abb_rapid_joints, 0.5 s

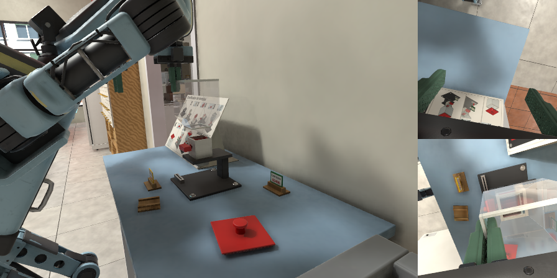R joints 154 27 -89 94 -59 103 -19, 458 -103 318, -1 -1 -100, 100 0 -1, 3. L joints 22 127 44 124 -42 92 -128, 333 275 315, 0 0 -100, 0 100 0, 110. Torso joints 348. Base. Camera 207 -829 338, 43 87 -24, 89 -45 -4
T_ROB_R: MoveAbsJ [153.5,26.6,-89.4,94.0,-59.4,102.8,-19.2], vmax, fine, tool0;
T_ROB_R: g_MoveTo 2.7;
T_ROB_L: MoveAbsJ [22.5,127.2,43.7,123.6,-42.4,91.8,-127.9], vmax, fine, tool0;
T_ROB_L: g_MoveTo 110.0;
Set_torso [347.8];
Set_base [0.0,0.0,0.0];

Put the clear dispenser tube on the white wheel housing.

T_ROB_R: MoveAbsJ [152.6,28.8,-89.7,96.5,-60.5,102.1,-19.3], vmax, fine, tool0;
T_ROB_R: g_MoveTo 0.0;
